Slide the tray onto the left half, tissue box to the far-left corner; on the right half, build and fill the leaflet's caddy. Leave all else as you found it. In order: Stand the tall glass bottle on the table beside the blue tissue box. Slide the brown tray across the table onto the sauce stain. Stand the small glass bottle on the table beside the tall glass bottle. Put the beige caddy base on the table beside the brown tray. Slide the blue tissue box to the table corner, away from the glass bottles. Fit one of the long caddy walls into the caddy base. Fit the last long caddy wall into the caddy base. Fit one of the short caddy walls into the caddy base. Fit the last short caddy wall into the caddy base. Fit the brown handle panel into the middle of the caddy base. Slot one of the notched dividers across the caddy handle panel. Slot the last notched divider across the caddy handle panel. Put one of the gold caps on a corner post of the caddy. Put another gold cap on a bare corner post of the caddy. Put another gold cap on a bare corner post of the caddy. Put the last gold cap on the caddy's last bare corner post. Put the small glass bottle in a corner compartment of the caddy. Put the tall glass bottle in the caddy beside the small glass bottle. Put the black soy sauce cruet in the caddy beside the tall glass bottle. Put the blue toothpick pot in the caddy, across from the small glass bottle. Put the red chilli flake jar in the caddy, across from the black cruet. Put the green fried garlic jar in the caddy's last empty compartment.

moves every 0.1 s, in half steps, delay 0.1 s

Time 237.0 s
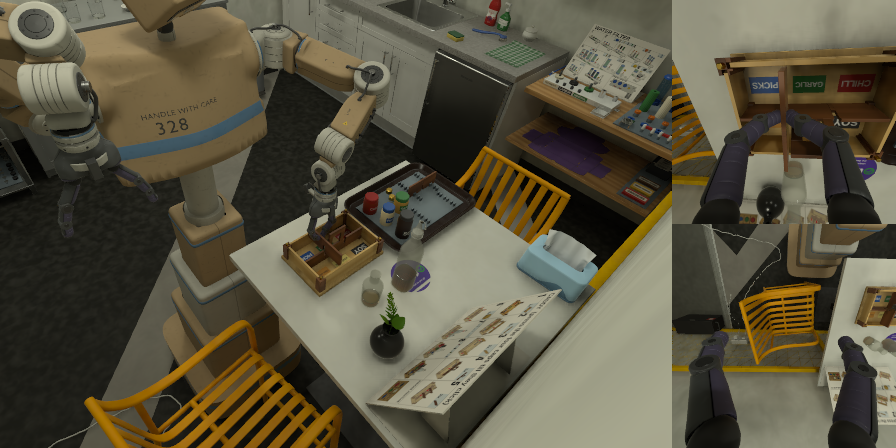C546 R411636382501600500577500564126t500426646i500574647e357563399 L505725454495600494575507566000t500508645i500492646e532629498

L499514503
L499528503
L499536503
L498534501
L498528501
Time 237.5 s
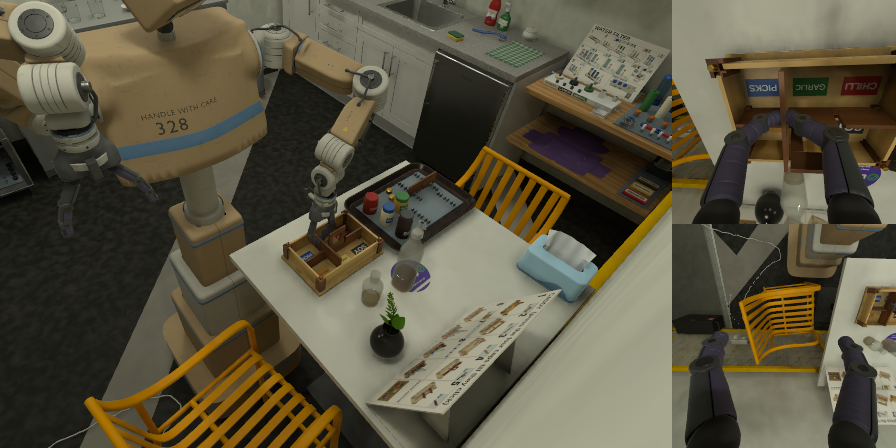C546 R411636381501600500577500564126t500426646i500574647e357563399 L505731454495600494574507566000t500508645i500492646e531633498

L499520503
L499510503
hold
hold
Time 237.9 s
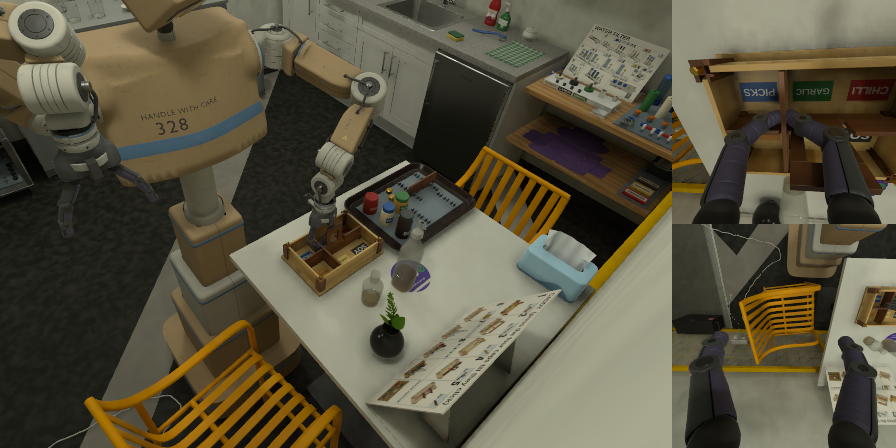C546 R411636382501600500577500564126t500426646i500574647e356563399 L505735454495600494575507566000t500508645i500492646e530635497

Lt500481490i500530482
Lt500493497i500511495
Lt500501500i500499500
L499498503t500503500i500497500
Lt500505500i500496500
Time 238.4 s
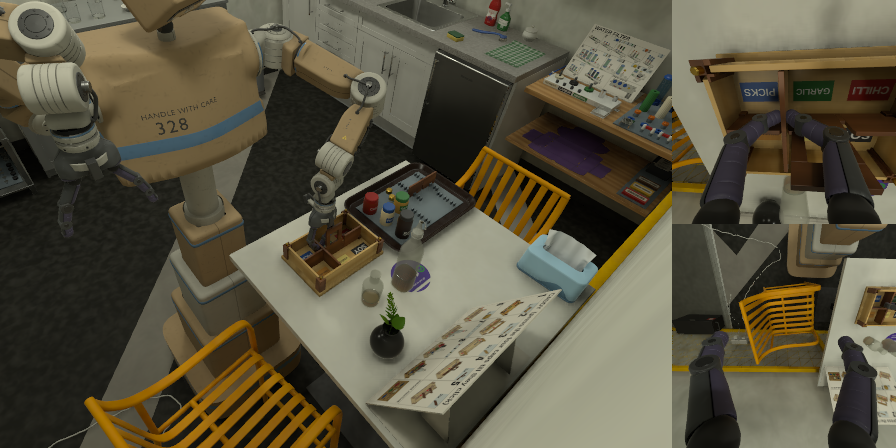C546 R411636382501600500577500564126t500426646i500574647e357563399 L505735454496600494575507566002t500509645i500490647e530635497

hold
Lt500502500i500497500
Lt500501500
L499494503
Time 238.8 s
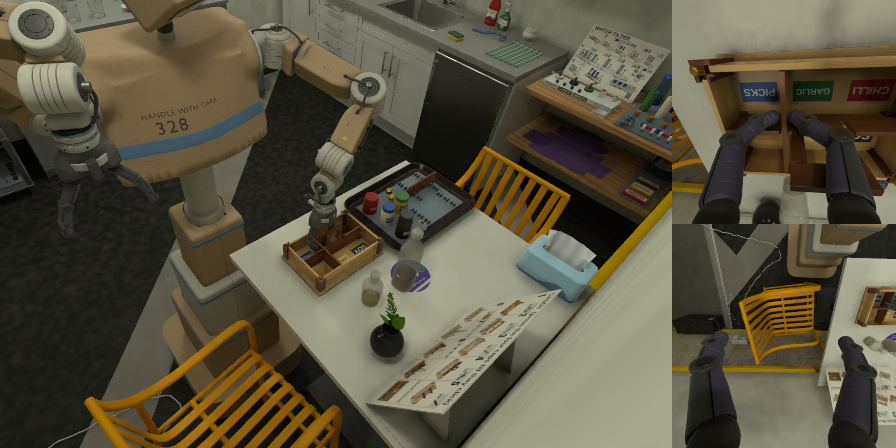C546 R411636382500600500577500564126t500426646i500574647e357563399 L505735454495600494574507566010t500513645i500487647e530636498

L499476503t500501501i500499500
L499458503
L502448510500496500500
L508446520500492500500
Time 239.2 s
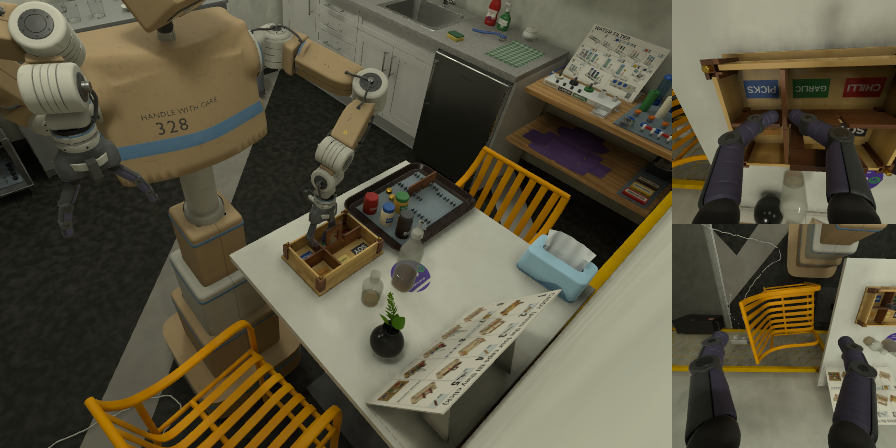C546 R411636381501600500577500564126t500426646i500574647e357563399 L505728455496600494574507567012t500515646i500486647e532632499

L525452546502482499500
L540460570502472499500e531468569
L551470585502464499500
L557478591502460499500
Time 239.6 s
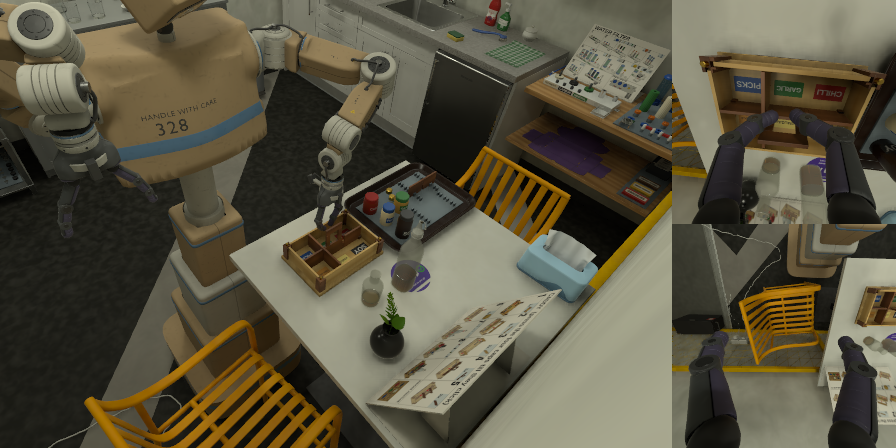C546 R411636382501600500577500564126t500426646i500574647e357564400 L513720467497600494561507579012t500515646i500486647e538626513

L561482590502460499500
L562486587502460499500
L563488585504460500500
L566490581504460500500e497490585
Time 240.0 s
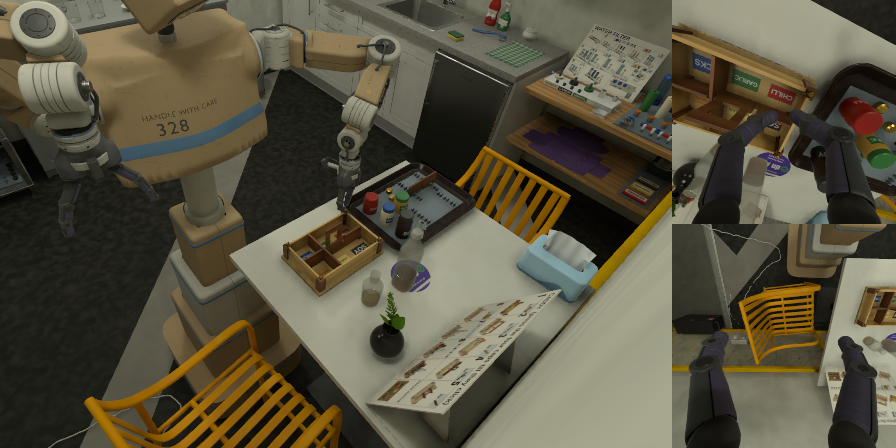C546 R411636382501600500577500564126t500426646i500574647e357564400 L526717485499600494535506593012t500515646i500486647e540624535

L567492577502460499500e494488578
L570494574502460499500e486494574
L572496573504460499500
L573494572504460499500
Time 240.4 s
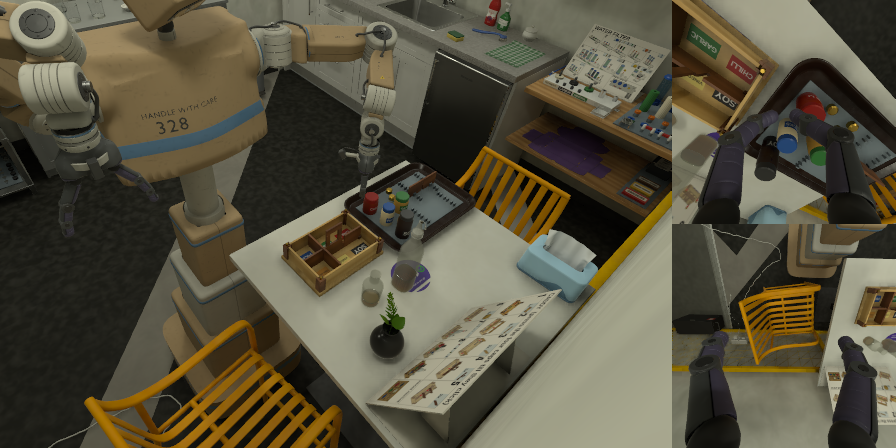C546 R411636382500600500577500564126t500426646i500574647e357563399 L541717500500600496507504600012t500515646i500486647e538623551

L577494571502460499500
L579496566502460499500
L581498563502460499500
L582500560502460499500
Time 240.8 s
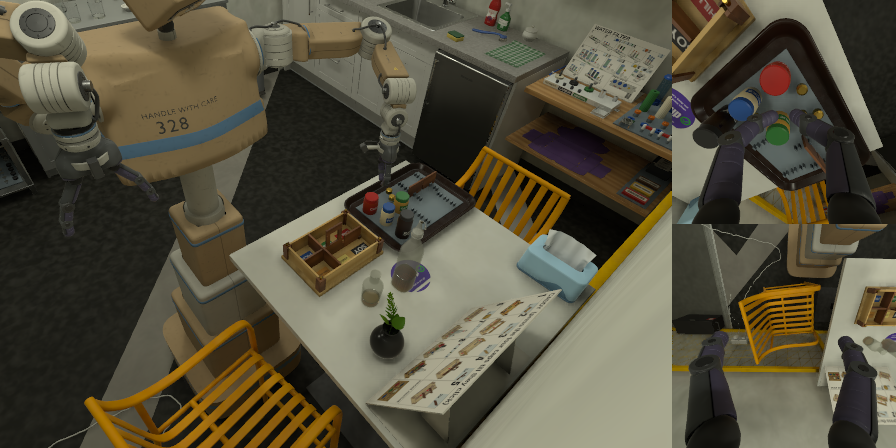C546 R412636382500600500577500564126t500426646i500574647e357563399 L558717514501600497479503598012t500515646i500486647e535623559

L586500561504458499500
L588502556504460499500
L589508551503460501500
L591512550502460499500e521508434
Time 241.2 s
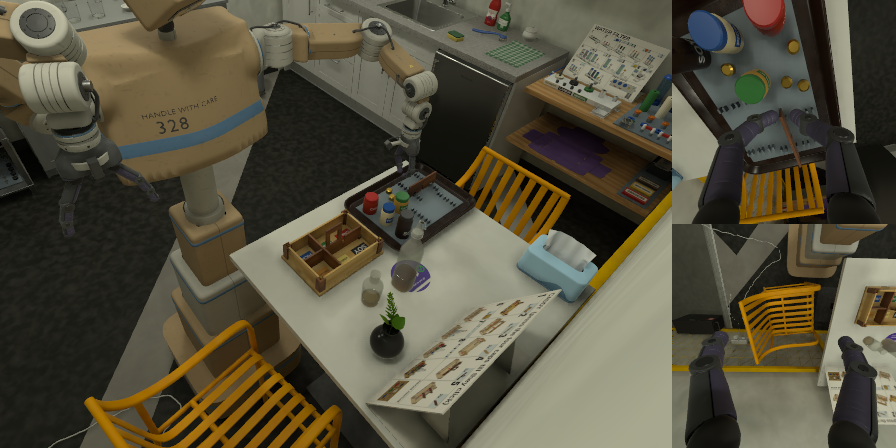C546 R412636382501600500577500564126t500426646i500574647e357563399 L576718526500600498452501587012t500515646i500486647e537625555

L581520543504464499500e518522415
L568526531504472499500e514540398
L541530518501484497500e508554415
L522522506500494496500e500542446
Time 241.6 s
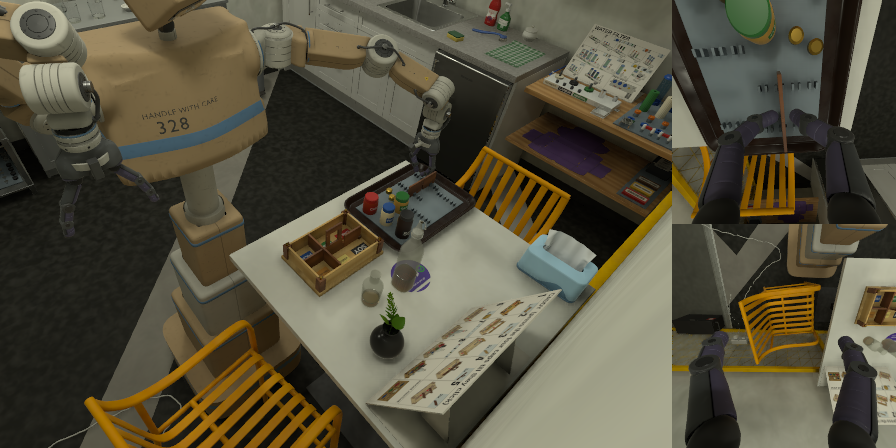C546 R412636382500600500577500564126t500426646i500574647e356563399 L591723533499600499435500576012t500515646i500486647e540631538

L503516503501498497500e498524473
Le499510486
hold
hold
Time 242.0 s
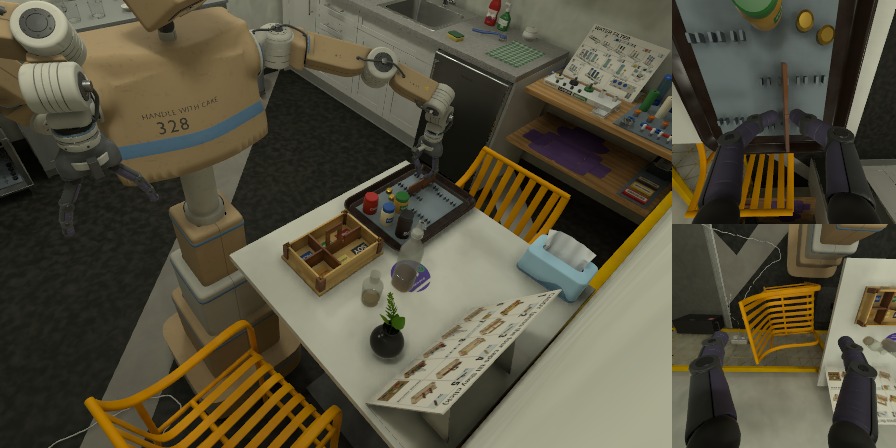C546 R411636382501600500577500564126t500426646i500574647e356563399 L592726534500600500434500575012t500515646i500486647e539634535

hold
hold
L493496498
L490496497
hold
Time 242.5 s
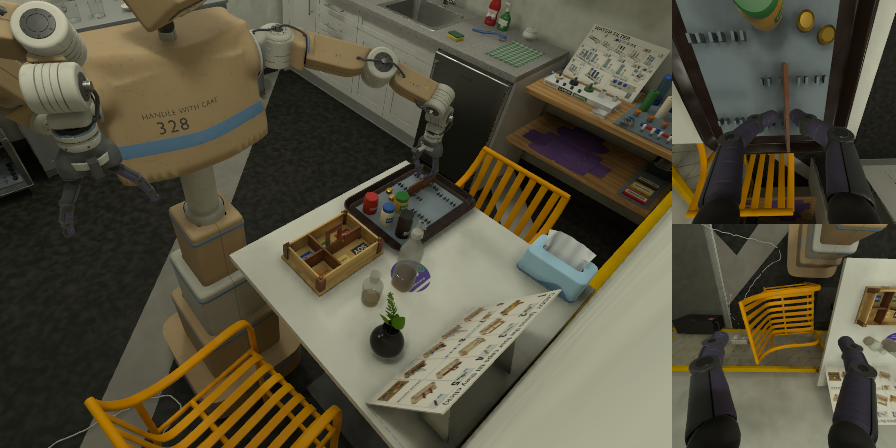C546 R412636382500600500577500564126t500426646i500574647e357563399 L592726534500600500434500575012t500515646i500486647e539634536

hold
hold
L491502504497500497500
L489508504493500494500
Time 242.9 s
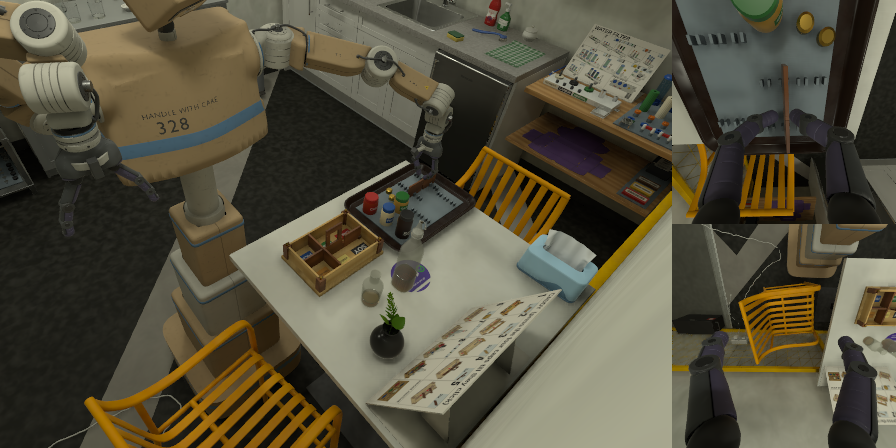C546 R412636382500600500577500564126t500426646i500574647e357563399 L592726533500600500434500575012t500515646i500486647e539633538

L488512507490500491500
L489512504487498490500
L493518503490498491500t500501500
L494524500493500494500
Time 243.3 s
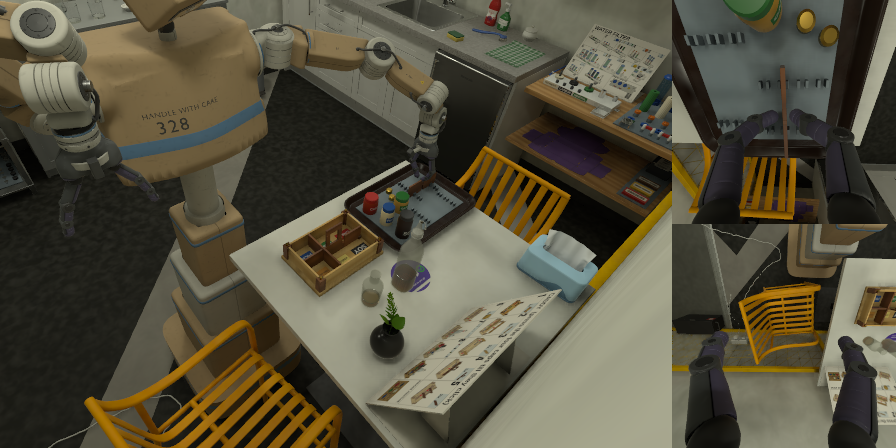C546 R411636382500600500577500564126t500426646i500574647e356563399 L590729534506600493434509574012t500515646i500486647e538633549

L496524500
L497518499
L497508499
hold
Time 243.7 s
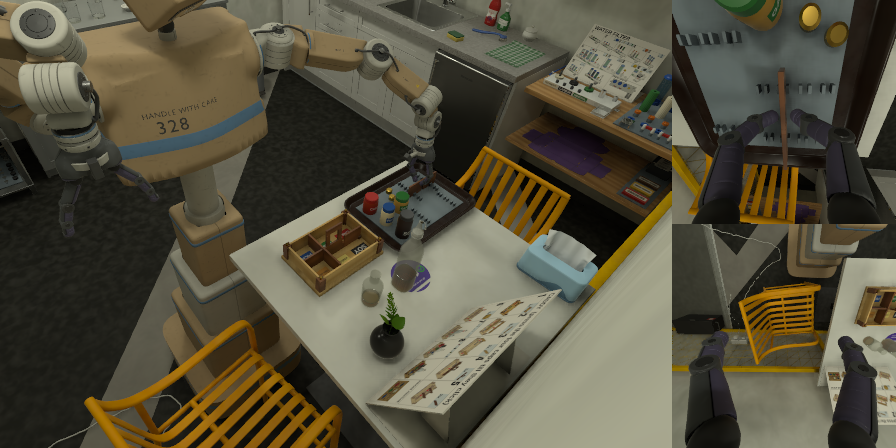C546 R412636382500600500577500564126t500426646i500574647e357563399 L590735534508599491434512574013t500515646i500486647e537635549

hold
hold
hold
hold
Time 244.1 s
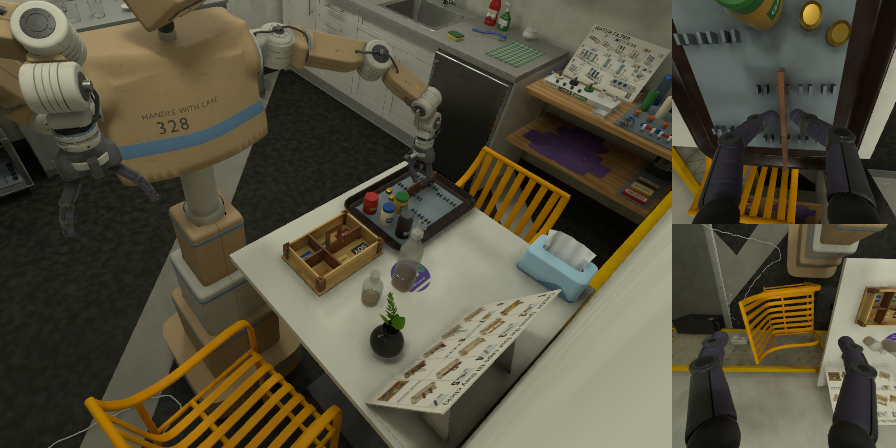C546 R412636382500600500577500564126t500426646i500574647e357563399 L590735534508599491434512574013t500515646i500486647e537635549

hold
L498496501
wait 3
Lt500494500i500505500
hold
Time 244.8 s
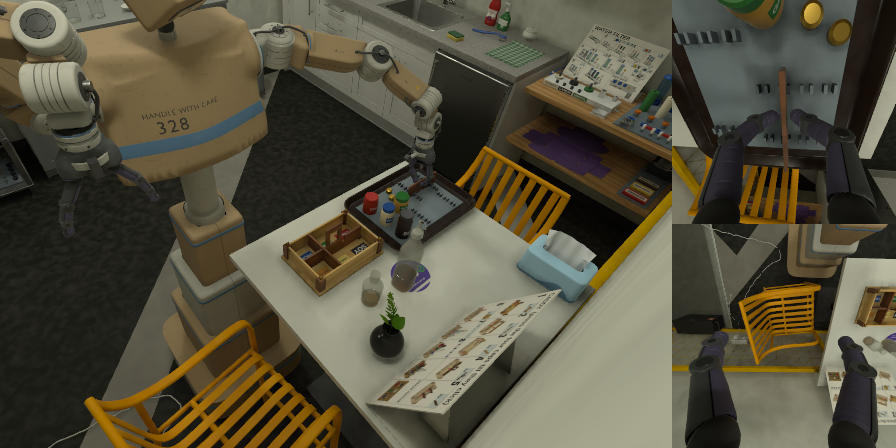C546 R412636382500600500577500564126t500426646i500574647e357563399 L591735534508599491434512574011t500514646i500486647e537636548

Lt500494500i500505500
Lt500494500i500506500
Lt500495498i500507497
Lt500485492i500522488
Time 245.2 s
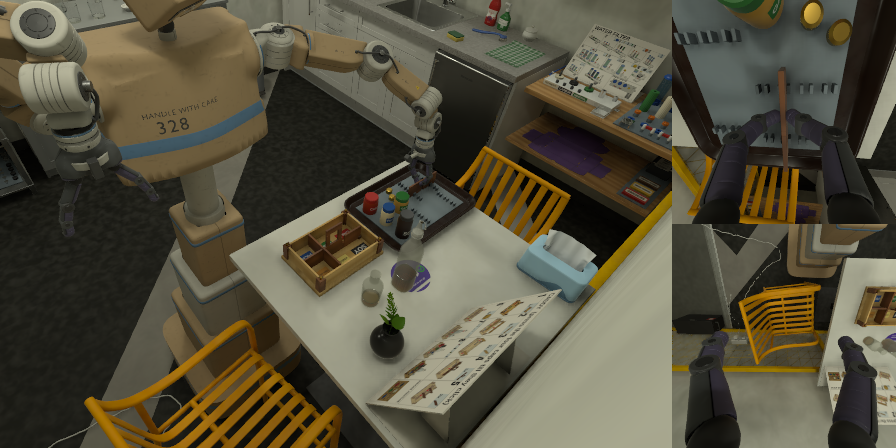C546 R412636382500600500577500564126t500426646i500574647e357563399 L591735534508599491434512574002t500509647i500490648e537636548

Lt500477485i500535477
L496496500t500474483i500537474
L496486500i500537474
L496470500t500475485
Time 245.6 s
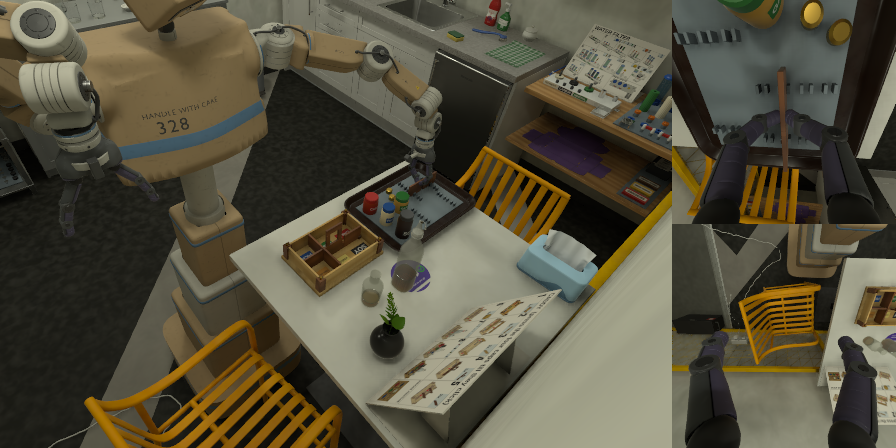C546 R412636382500600500577500564126t500426646i500574647e357563399 L591734534508599491434512574000t500507645i500491646e537635549

L490448497500502500500
L486430491500506500500
L472422479500514500500
L456422464501524502500
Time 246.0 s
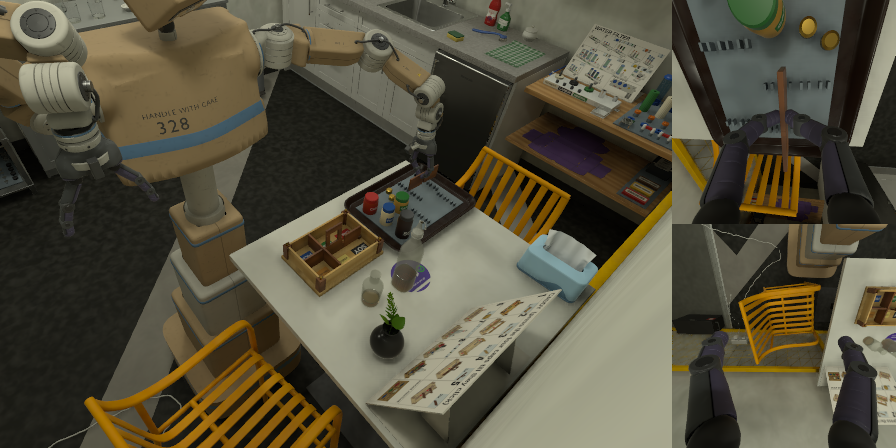C546 R412636382500600500577500564126t500426646i500574647e357563399 L588722532508599491438512577000t500507645i500491646e536628556

L444432451501534502500
L438448447503538501500
L437462443503538501500
L436472441501540502500
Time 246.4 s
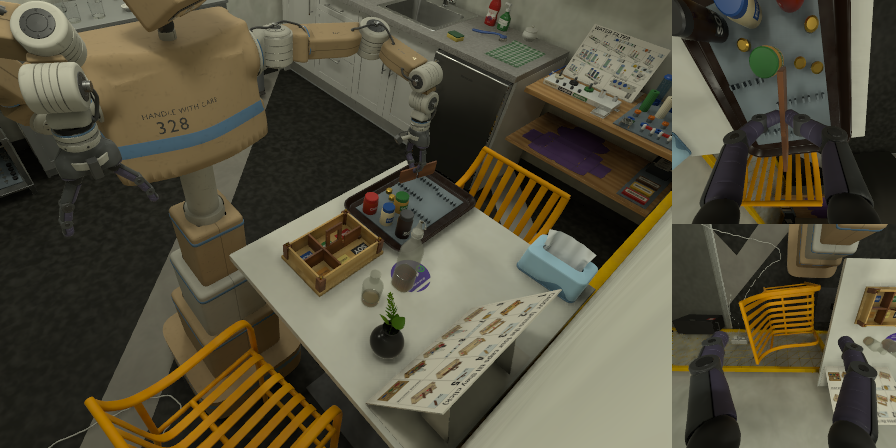C546 R411636382500600500577500564126t500426646i500574647e357563399 L577711521506599491459511590000t500507645i500491646e535624561

L436478441501540502500
L435482444501540502500
L434486442501540502500
L437488443501538502500
